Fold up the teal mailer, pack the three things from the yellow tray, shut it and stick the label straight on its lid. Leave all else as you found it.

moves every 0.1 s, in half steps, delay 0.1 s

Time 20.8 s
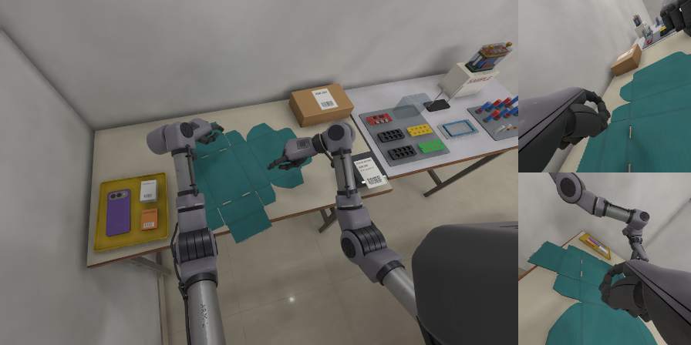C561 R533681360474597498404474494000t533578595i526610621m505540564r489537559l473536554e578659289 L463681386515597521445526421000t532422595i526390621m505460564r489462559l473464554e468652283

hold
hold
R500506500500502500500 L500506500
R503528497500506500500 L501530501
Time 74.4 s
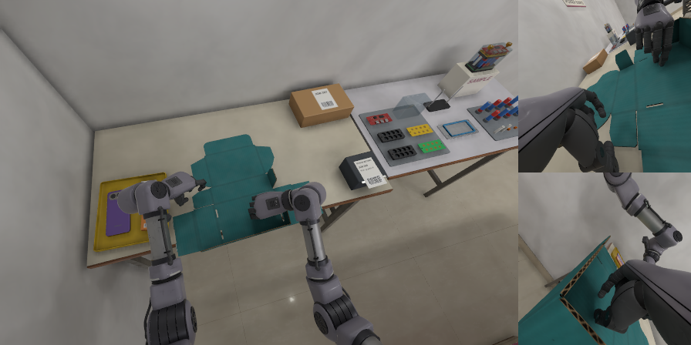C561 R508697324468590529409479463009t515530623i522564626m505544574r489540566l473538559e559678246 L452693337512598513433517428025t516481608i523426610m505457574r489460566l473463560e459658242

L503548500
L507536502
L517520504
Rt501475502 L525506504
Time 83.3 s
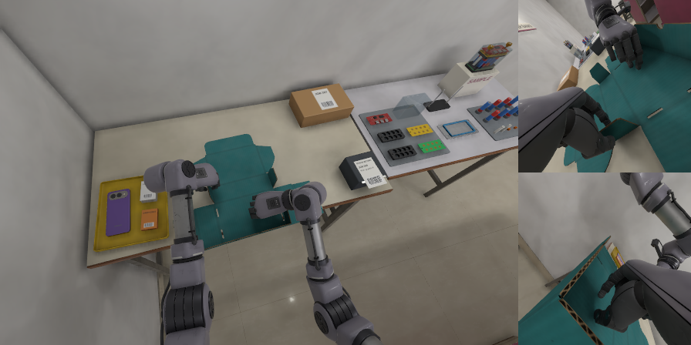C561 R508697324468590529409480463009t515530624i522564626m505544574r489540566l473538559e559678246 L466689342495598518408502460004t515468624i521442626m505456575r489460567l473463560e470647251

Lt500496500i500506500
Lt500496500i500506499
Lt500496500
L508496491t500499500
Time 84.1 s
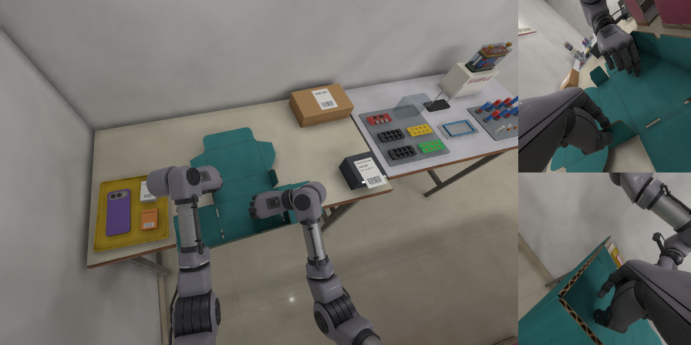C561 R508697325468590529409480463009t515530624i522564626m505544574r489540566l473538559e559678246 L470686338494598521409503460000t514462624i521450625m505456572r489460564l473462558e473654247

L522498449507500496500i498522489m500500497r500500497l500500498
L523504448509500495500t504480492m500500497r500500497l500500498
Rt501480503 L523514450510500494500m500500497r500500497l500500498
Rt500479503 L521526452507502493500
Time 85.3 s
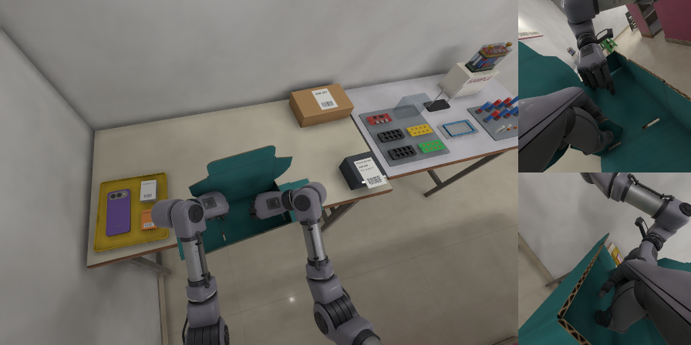C561 R508697324468590529409480463009t514530624i522564626m505544574r489540566l473538559e559678246 L477694320504599515410510457000t516461623i521448626m505455562r488458556l472461551e477674233

hold
R506498495t502478502i500502500 L501524499
R509470492496500501500t502473502i500505500 L501526499
R516436494491504508500t504475499i501508499
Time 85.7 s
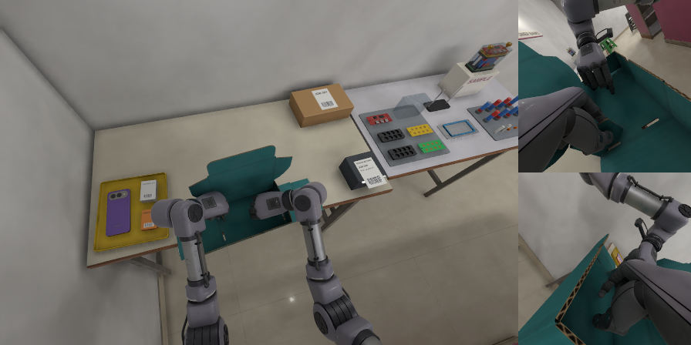C561 R509696323468590528409480464024t514516626i522565626m505544574r489540566l473538559e559678246 L477694319504599515410511457000t515461623i521448626m505455562r488457555l472460550e477674233

R523414496485508513500t500498499i501510500
R534412494479510519500t499507499i501510500
R544422493476512521500t499510499
R561442497477516526500
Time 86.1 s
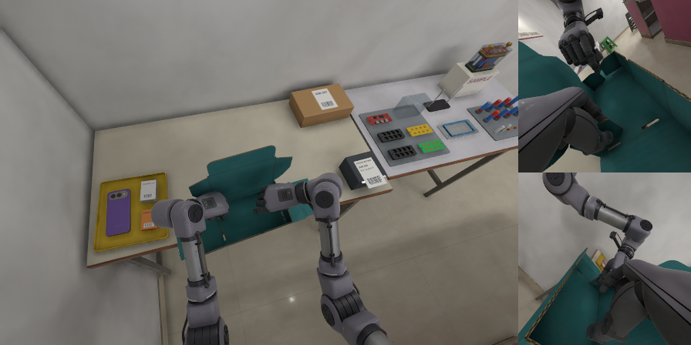C561 R514678322460590520410466473037t515509625i523577626m505544574r489540566l473538559e564677250 L477694319504599516410511457000t515461623i521448626m505455562r488457555l472460550e477674233

R572470500480520526500t500503500
R582488499480520526500i500501500
R586498501483520526500
R591500500484522527500
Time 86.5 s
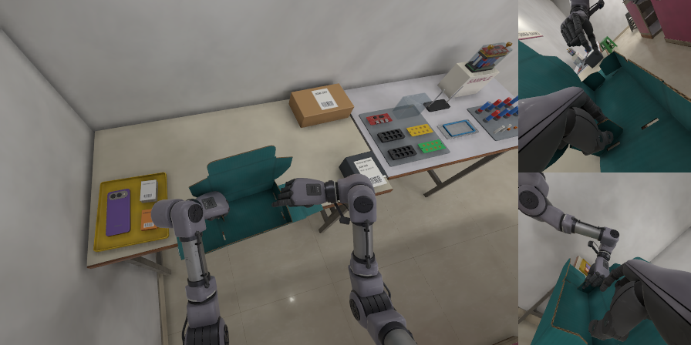C561 R529671322447583514415447492033t515513624i523579626m505544574r489540566l473538559e586681252 L477694320504599516410511457000t515461623i521449626m505455562r488457555l472460550e477674233

R588500500484522527500
R579502499484518525500
R565502501487516519500
R540502500492510512500 L500524497493500498500
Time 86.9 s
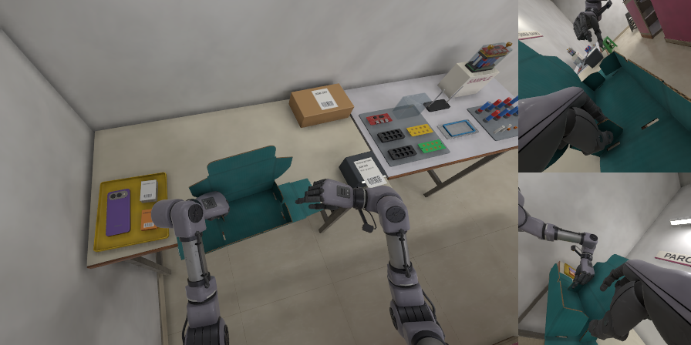C561 R547670322434574513427433511033t515513625i523580626m505544574r489540566l473538559e613683245 L477694320504599516410511457000t515461623i521449626m505455562r488457555l472460550e477674233

hold
hold
R500502500
hold
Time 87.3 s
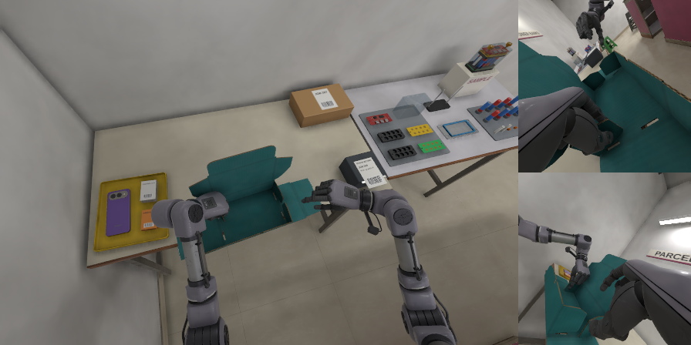C561 R550671322432572514430431514033t515513625i523580626m505544574r489540566l473538559e620682242 L477694319504599516410510457000t515461623i521449626m505455562r488457555l472460550e477674233

hold
hold
R503502497
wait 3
R522518494501504504500
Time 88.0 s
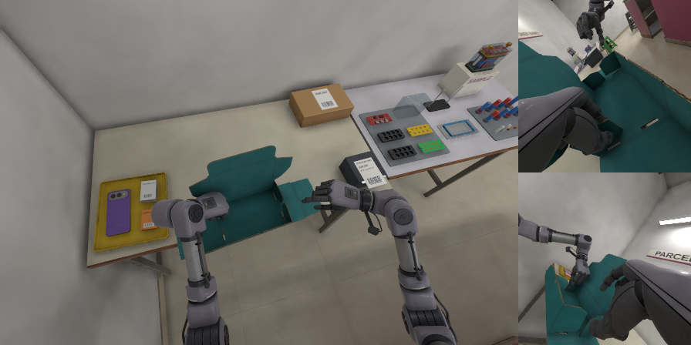C561 R550671322432572514429431514033t515513625i523580626m505544574r489540566l473538559e621682242 L477694320504599516410510457000t515461623i521449626m505455562r488457555l472460550e477674233

R545540490502506509500
R565556486504508510500
R573564486503512513500
R575566485503512513500
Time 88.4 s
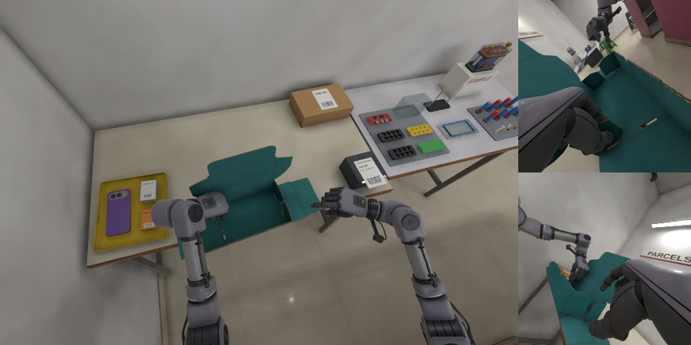C561 R560679321428567519435426516033t515513625i523580626m505544574r489540566l473538559e631680235 L477694320504599515410510457000t515461623i521449626m505455562r488457555l472460550e477674233

R575568485503510513500
R564570488503510513500
R552574492503508513500
R530578498504504510500
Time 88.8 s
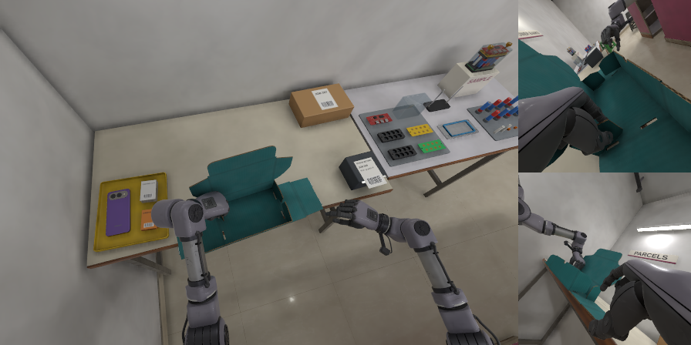C561 R575694319424559527444419519033t515513625i523580626m505544574r489540566l473538559e643676226 L477694320504599516410510457000t514461623i521449626m505455562r488457555l472460550e477674233

R511574504504502507500
R500568506502500506500
R495552507500500503500
R485530516499500501500
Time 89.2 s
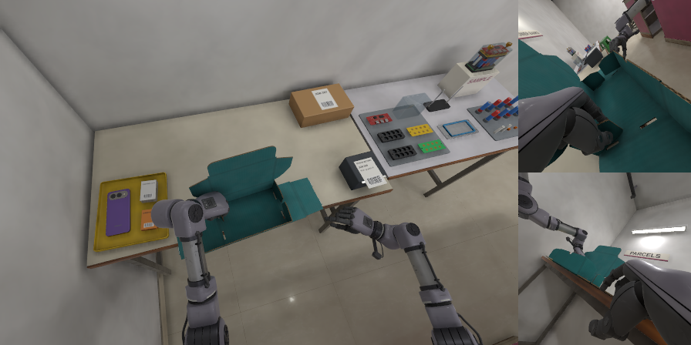C561 R577710320420553529450415518033t515513625i523580626m505544574r489540566l473538559e636680228 L477694320504599516410510457000t514461623i521449626m505455562r488457555l472460550e477674233

R476508527
R474498534
R478494530
R481474527
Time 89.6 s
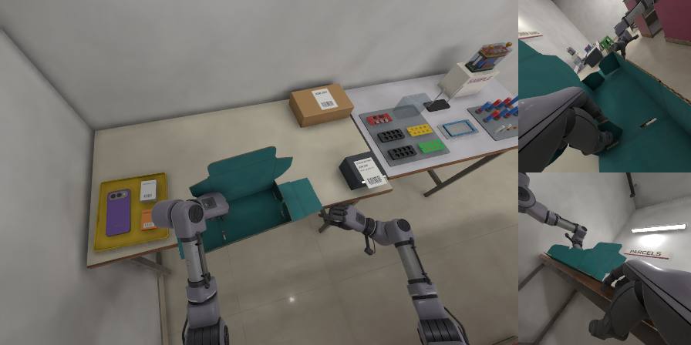C561 R573712324421553530451415518033t515513625i523580626m505544574r489540566l473537558e629682233 L477694319504599516410510457000t514461623i521449626m505455562r488457555l472460550e477674233

R480448529l500501502
R477426528l500502504
R482436513497492497500
R480440499497494497500
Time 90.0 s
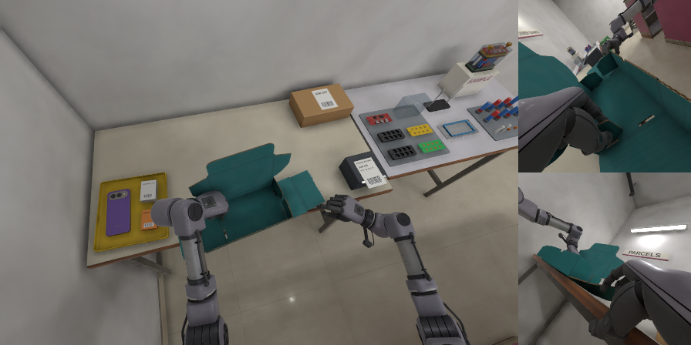C561 R568700329421553530450415518032t515513625i523578626m505544574r489540566l473538560e629682234 L476694320504599515410510457000t514461623i521449626m505455562r488457555l472460550e477674233

R472442498497494497500
R463442501498494494500i501504500
R457448500498494494500i500505500
R452454497496494493500i501505500
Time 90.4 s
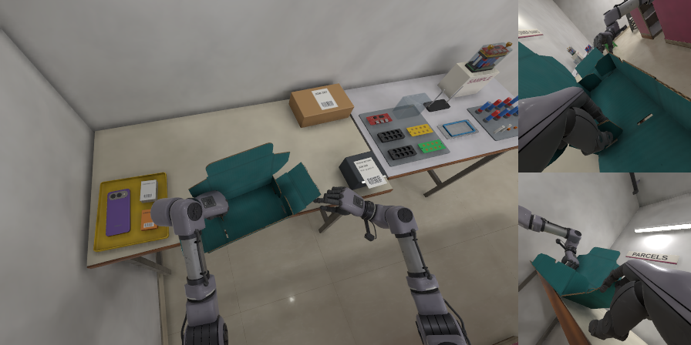C561 R561688330421556526446417517032t515513625i523577625m505544574r489540566l473538560e629681236 L477694320504599514411510457000t514461623i521449626m505455562r488457555l472460550e477673234

R449458500496492490500i501505500
R443462499497492487500
R442470498497492484500
R444476494497492484500
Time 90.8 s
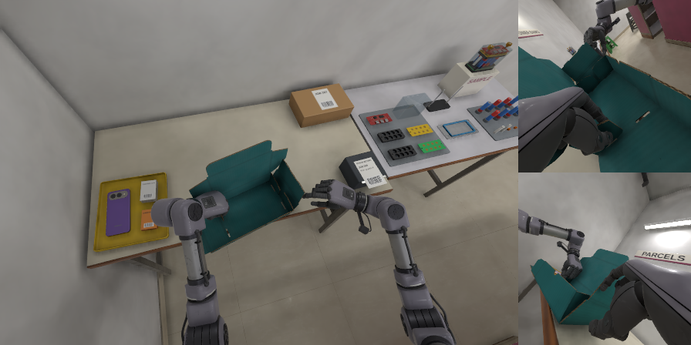C561 R550679330425563519439423516033t515513625i523580625m505544574r489540566l473538560e620683240 L477694320504599515411510457000t514461623i521449626m505455562r488457555l472460550e477673234

R454484493497492487500i500503501
R472494493498496491500
hold
hold
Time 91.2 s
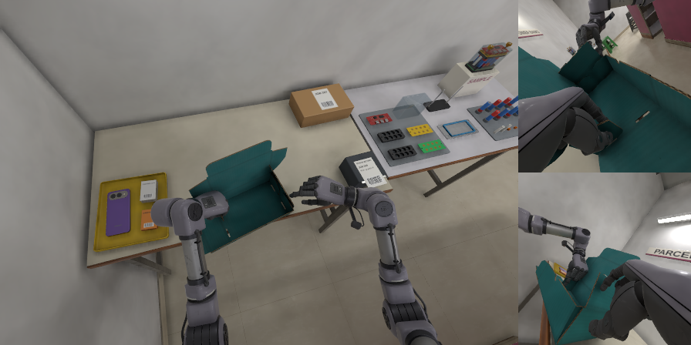C561 R541676329430570515432428515034t515513625i523580626m505544574r489540566l473538560e609684245 L477694320504599515411510457000t514461623i521449626m505455562r488457555l472460550e477674234

hold
R500502497i500502500m500495501r500497502
Rm500500506r500501507
Rm500503509r500502508
Rm500503509r500502508
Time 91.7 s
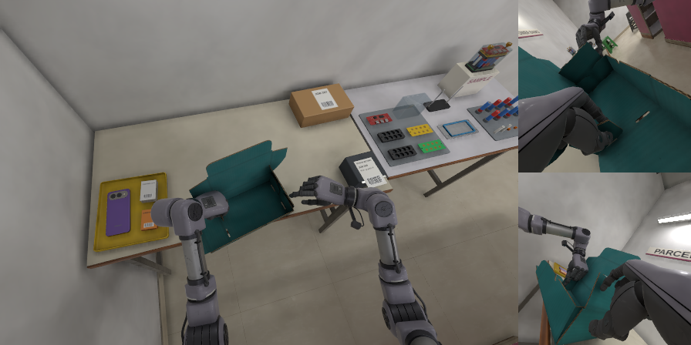C561 R541676329430570515432428515033t515513625i523580626m505542578r489539571l473538560e609684245 L477694320504599515411510457000t514461623i521449626m505455562r488457555l472460550e477673234

Rm500504509r500503508
Rm500505509r500504508
Rm500506509r500504508
Rm500504507r500505508
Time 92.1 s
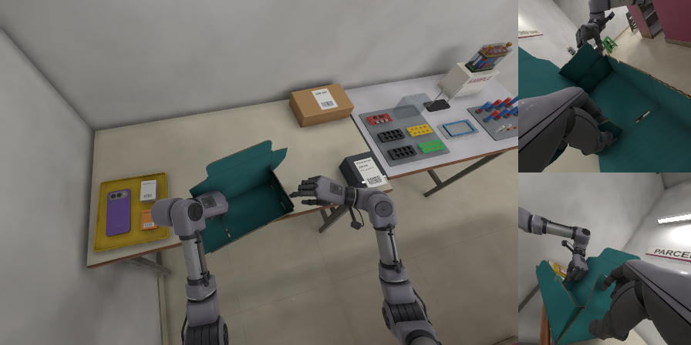C561 R541676329430569515432428515036t515513625i523580626m505548591r489544582l473538560e609684245 L477694320504599515410510457000t514461623i521449626m505455562r488457555l472460550e477673234

Rm500502506r500504507
Rm500501505r500503506
Rm500501505r500502505
Rm500501505r500501505
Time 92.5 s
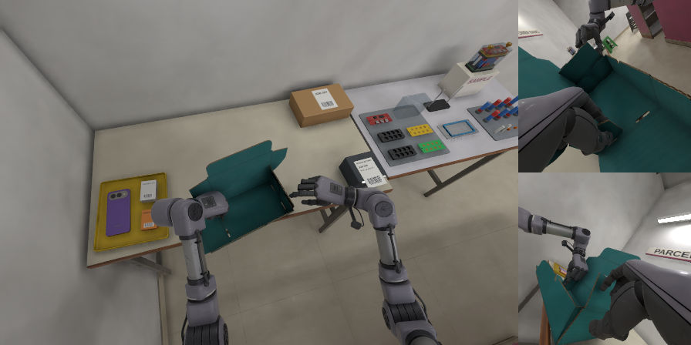C561 R542676329430569515432428515037t515513625i523580626m505551599r488548591l473538560e609684245 L477694320504599515410510457000t514461623i521449626m505455562r488457555l472460550e477673234

Rm500501505r500501504
Rm500501505r500500504 L502524496490500495500
Rm500502505r500501504 L501526499485500492500
Rm500502505r500501504
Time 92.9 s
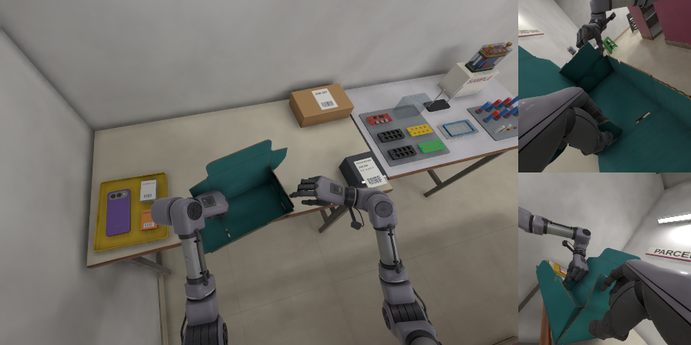C561 R542676329430569515432428515038t515513625i523580626m505552606r489549597l473538560e609684245 L477694320506599512411511456000t514461623i521449626m505455562r488457555l472460550e477673234

Rm500502504r500501504 L500528494492502497500
Rm500502504r500501504 L500528494
Rm500502504r500501504
Rm500502504r500501504
Rm500502504r500502504
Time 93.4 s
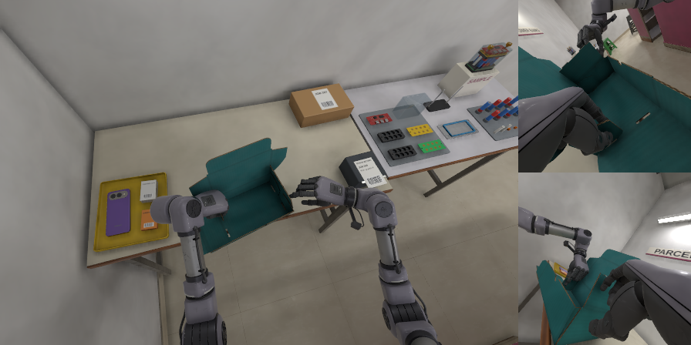C561 R542676329430569515432428515039t515513625i523580626m505555613r489551604l473538560e609684245 L477694320506599511410510457000t514462623i521449626m505455562r488457555l472460550e476672235

Rm500502504r500502504
Rm500503504r500502504
Rm500503504r500502504
Rm500503504r500502504
R499502501499498499500m500503504r500503504
R489502518499488496500m500503503r500503504
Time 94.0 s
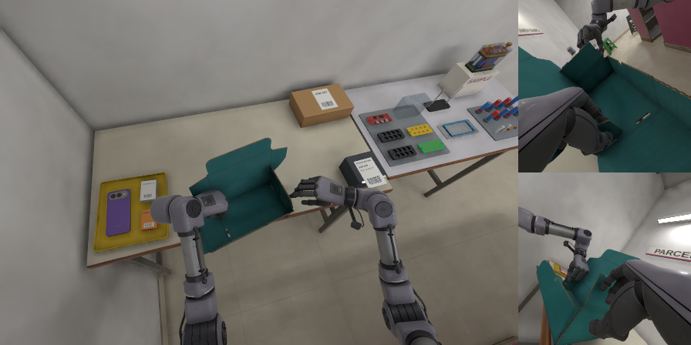C561 R542676329430569515432428515042t515513625i523580626m505560621r488555611l473538560e609684245 L477694320506599511410510457000t514462623i521449626m505455562r488457555l472460550e476672235

R475498535499480490500m500503503r500503504
R464498535498476483500r500503503
R461504519499478477500r500504503
R462514502498482470500r500504503
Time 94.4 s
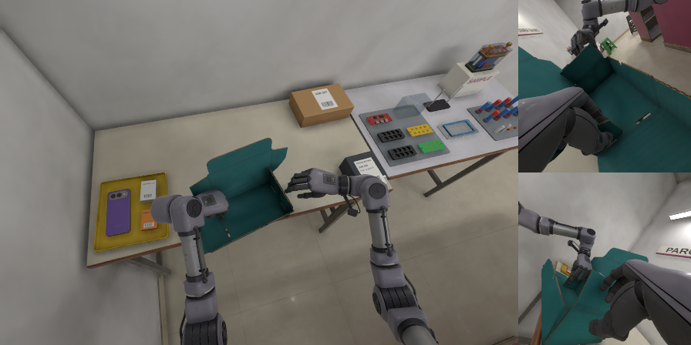C561 R537676334433574506426433506044t515513625i523580626m505564625r488559616l473538560e599677256 L477694320506599511410510457000t514462623i521450626m505455562r488457555l472460550e476672235

R465526491499484466500r500503503
R472536490499488466500r500503503 L500522494
R481538490501490465500r500503502 L499518496
R488532489502490463500m500501501 L499514496
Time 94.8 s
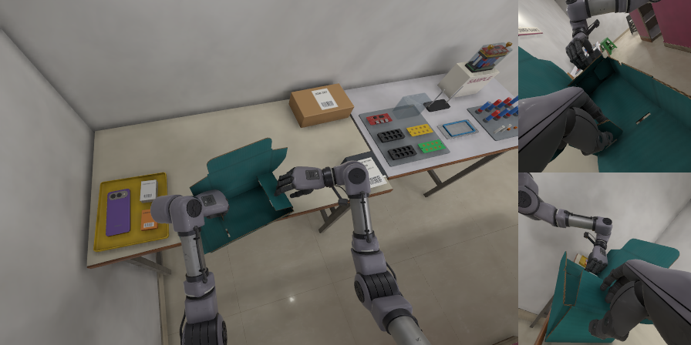C561 R530681334451587498413451496045t515513625i524581626m505564625r488563620l473538560e585672262 L477694320506599511410510457000t514462623i521450626m505455562r488457555l472460550e476672235

R489532488501488462500m500503503 L499510496
R491538487501486462500m500502503
R492544485501486462500m500502503
R495536491504488465500m500501502r500499500
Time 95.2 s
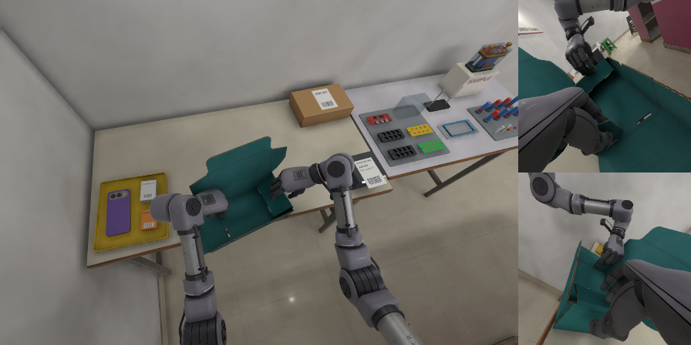C561 R528686333476597498404475486046t515513625i524582626m505566625r488566621l473538560e574667264 L476694320507599510410510457000t514462624i521450626m505455562r488457555l472460550e475671236

R500532497505488466500m500499502r500497500
R500532497505488469500m500498501r500496501
R502532496505490472500m500496498r501494500
R506524498503496482500m500495497r501492499
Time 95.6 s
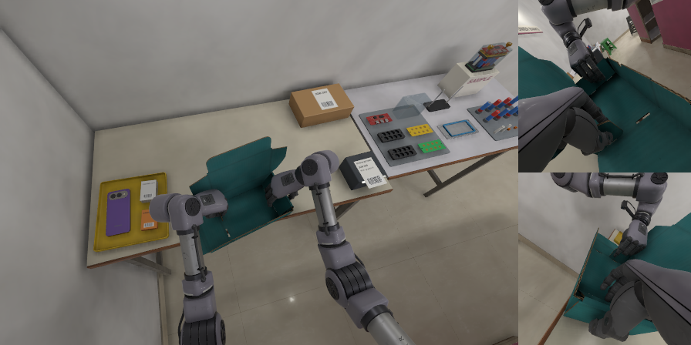C561 R527692332499600500403499476046t515513625i524582626m505567628r487567622l473538560e564662265 L476694320507599509410510457000t514462623i521450626m505455562r488457555l472460551e475671236

R509516498501500492500m500496497r501492498
Rm500497497r501493498 L504512496
Rm500498497r500494497
Rm500500499r500496497
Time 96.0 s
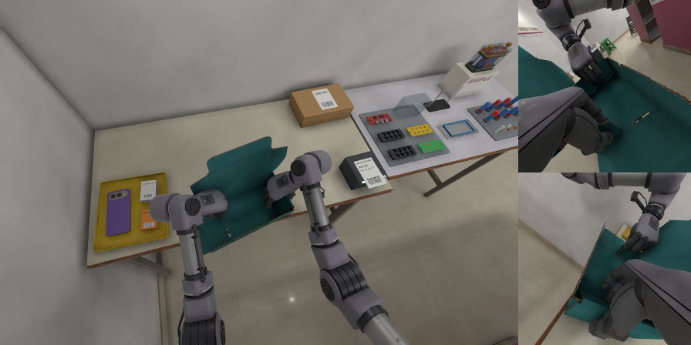C561 R527694332506600502404506473045t515513625i524582626m505563624r488564622l473538560e561661265 L476694320507599509410510457000t514462623i521450626m505455562r488457555l472460551e475671236

Rt500505500i500499499m500499501r500495498
Rt502519501i499488500m500487493r501487494
Ri499490500
Rt503517500i499485498
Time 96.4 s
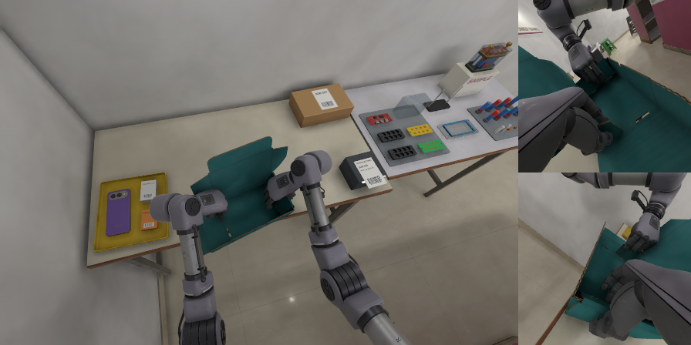C561 R527694332506600502404507473041t515515625i523579626m505562623r488563620l473538560e561661265 L476693320507599509410510457000t514462623i521450626m505455562r488457555l472460551e475671236

Ri499485497m500491496r501491496
Rt503515499i499486496
Ri499486495m500492496r501491497
Ri499486494r501492497
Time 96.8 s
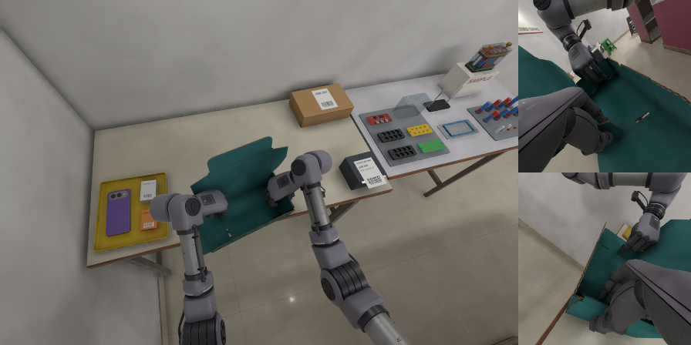C561 R527694332506600502404507473028t515516627i522559623m505560621r488561619l473538560e561661265 L477693320507599509410510457000t514462623i521450626m505455562r488457555l472460550e475671236

Ri499487493
hold
Ri499487493
Ri499488494
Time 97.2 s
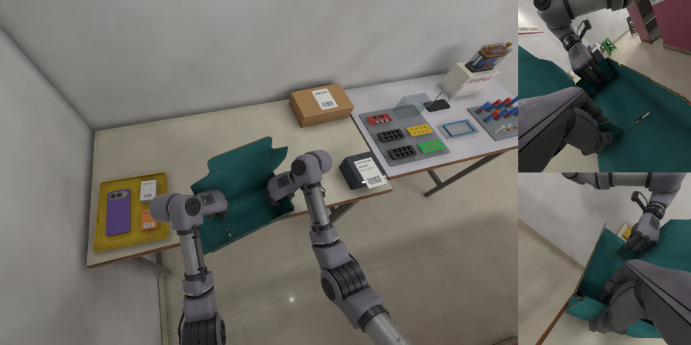C561 R527694332506600502404506473025t515516627i521553620m505559621r488560619l473538560e561661265 L477693320507599509410510457000t514462623i521450626m505455562r488457555l472460550e475671236

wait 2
R506504498m500494497
R506502498i499489494
R506498498
R506494500
R506496500
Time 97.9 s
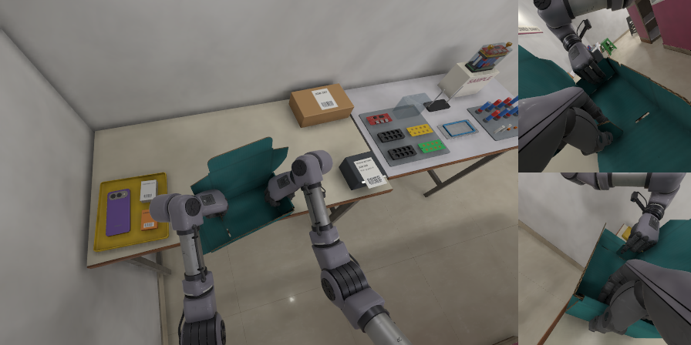C561 R527694332506600501404506473025t515516627i521553620m505558621r488560619l473538560e561661265 L476694320507599509410510457000t514462623i521450626m505455562r488457555l472460550e475671236

hold
hold
Rt503519499i499491496m500494499r501494499
Rt506535492i499487493m500488492r501487494
Rr501487493
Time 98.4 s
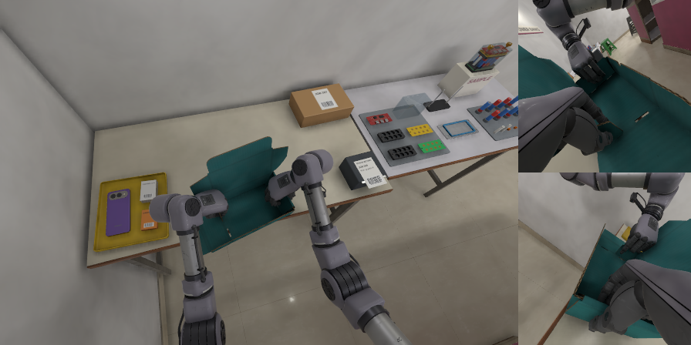C561 R528693332506600501404506473024t515516627i521552620m505558621r488559619l473538560e561661265 L476693320507599509410510457000t514462623i521450626m505455562r488457555l472460550e475671236

hold
Rm500489493
hold
Rm500490494
Rr501489494
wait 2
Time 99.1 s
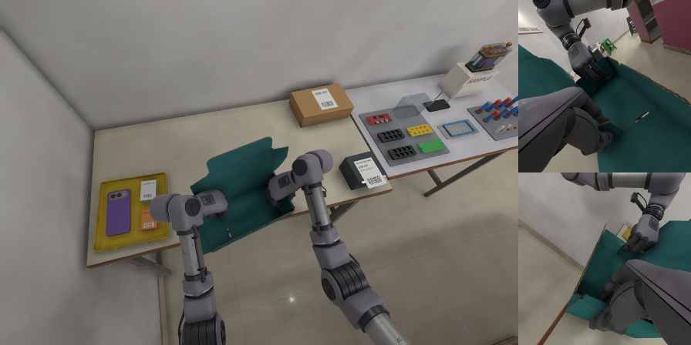C561 R528693332506600501404506473021t516518627i521551620m505556619r488558618l473538560e561661265 L476694320507599509410510457000t514462623i521450625m505455562r488457555l472460550e475671236

Rm500488492r501487493
Rt505534492
hold
hold
hold
hold
hold
hold
hold
Rt505533492m500488492
Rt505534492
hold
hold
hold
hold
hold
hold
hold
Rt505533492
Rt505534492i499487493
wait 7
R503506500
R503512500
R503516500
R501516499
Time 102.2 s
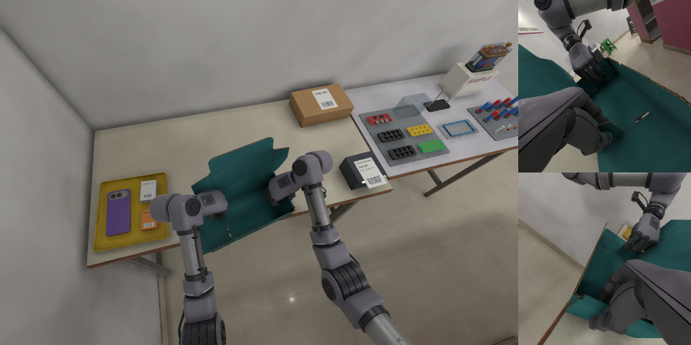C561 R528694332506600501404506473020t516518627i521551620m505556618r488557618l473538560e561661265 L477694320507599509410510457000t513462623i521450625m505455562r488457555l472460550e475671236

Lt505479491
hold
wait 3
R503510500495504507500 L500510500
R506506500490504516500 L499510501
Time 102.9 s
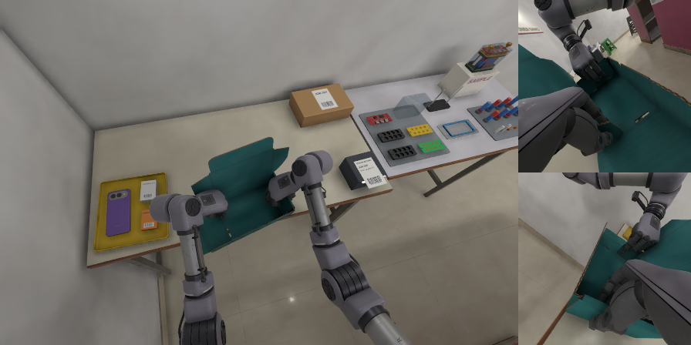C561 R528694332506600501404506473020t516517627i521550619m505555618r488557617l473538560e561661265 L477694320507599509410510457000t514462623i521450625m505455562r488457555l472460550e475671236

R508502501490504519500
R507500499490504519500
R504502499493504514500
hold
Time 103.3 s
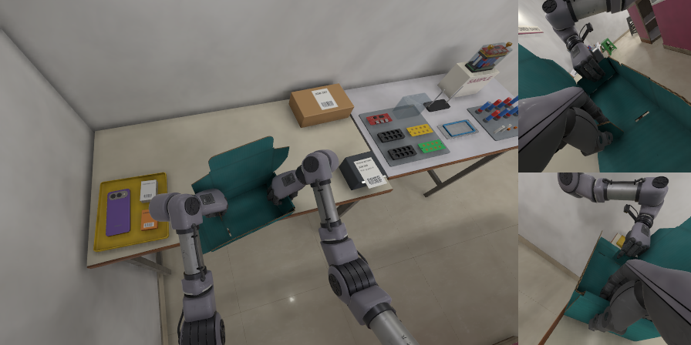C561 R528693332493600495404492472019t516516627i521548619m505553616r488554617l473539561e566661267 L476693321507599509410510457000t514462623i521450625m505455562r488457555l472460550e475671236

R504506499t505536492m500491494
hold
Rm500491493r501490494
Ri499489493
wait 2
Rt500496499i501510503m500510503r499508500
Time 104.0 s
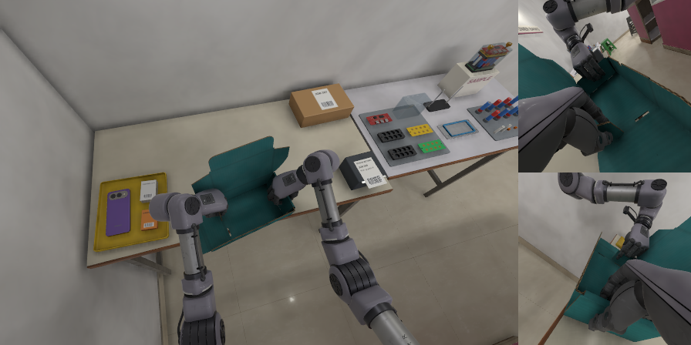C561 R528693332493600495404492472019t516516627i521548619m505552616r489554616l473539561e567661267 L476693321507599509410510457000t514462623i521450625m505455562r488457555l472460550e475670236

Rt499491497i501509502r499507499
Rt500494497i501508501m500511504r499507499
Ri501508501m500511503r499507499
Rt500498500i501510501m500510502r499509501l500500501
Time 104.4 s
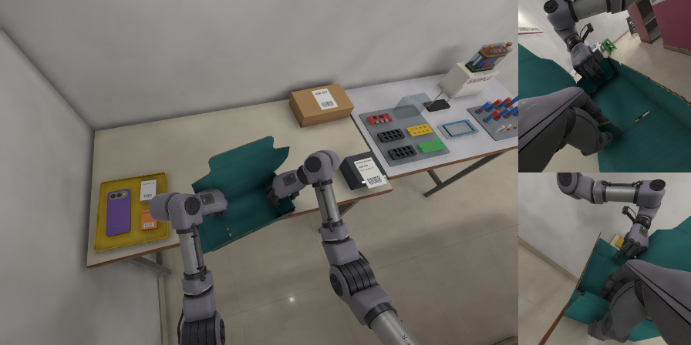C561 R528693332492600495404491473035t516510624i522557620m505563619r488562615l473538560e567661267 L476693321507599509410510457000t514462623i521450625m505455562r488457555l472460550e475670236

Rt499500501i501512502m500506501r499512502
Rt499502502i501513503r499513503
Rt500502501i501512502r499507503
Ri500501501m500499499r500497501
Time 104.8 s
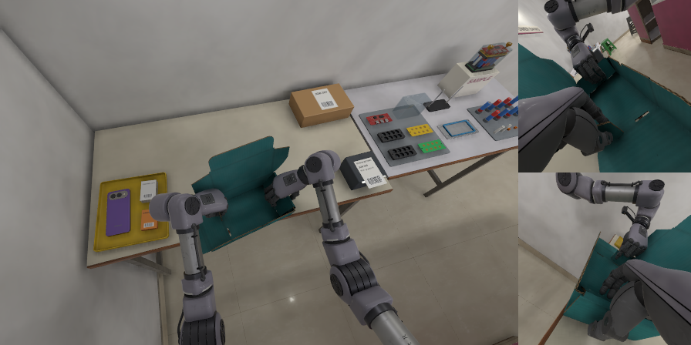C561 R528693332491600496404490474047t515510625i523573623m505571621r486577618l473539561e568662267 L476693321507599509410510457000t514462623i521450625m505455562r488457555l472460550e475670236

Ri499494499m500498499r501492499
Ri499492499m500497499r501493499
hold
Rm500497499r500495499
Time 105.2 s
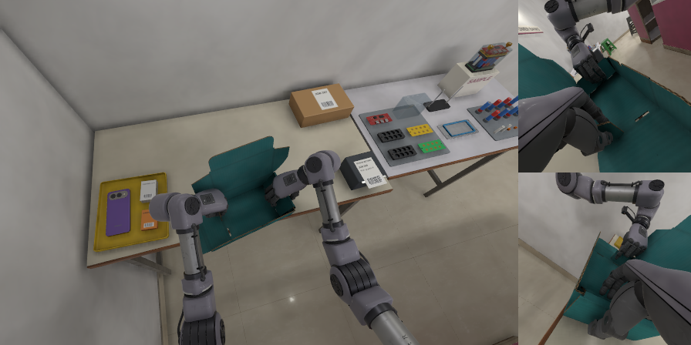C561 R528693332491600496404490474044t516511625i523569623m505570620r487571618l473539561e568662267 L476693321507599509410510457000t514462623i521450625m505455562r488457555l472460550e475670236

R504508496499502496500i500499500r501494498
R506510495502502487500m500499500r501493498 L500510500
R507512493504504480500m500502501r501493498
R507514493506504479500r500496499
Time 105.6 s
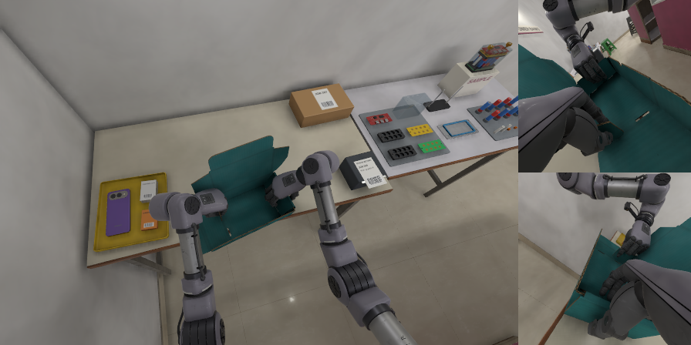C561 R529693332497600498403497474042t516511625i522568623m505568620r487566617l473539561e566662266 L476693321507599509410510457000t514462623i521450625m505455562r488457555l472460550e475670236

R507514493504504483500r500499500
R507512493501502492500m500501500r500503501
Rr499507502
Rr499509502
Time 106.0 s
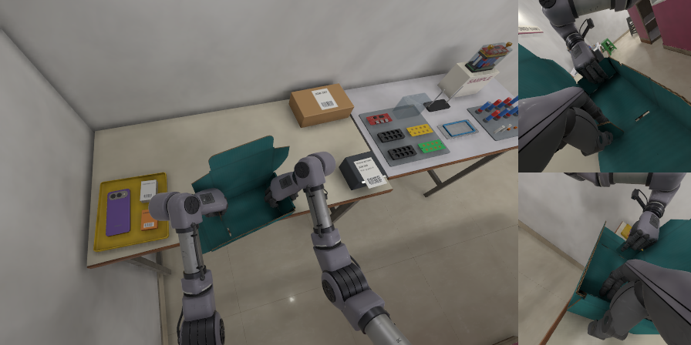C561 R529694332506600503403507476043t516511625i522568623m505570620r487567617l473539560e562663264 L476693321507599509410510457000t514462623i521450625m505455562r488457555l472460550e475670237

Rr499508501
Rr500503500
Rr500497499
Rt502517499i499493501m500493502r501494502
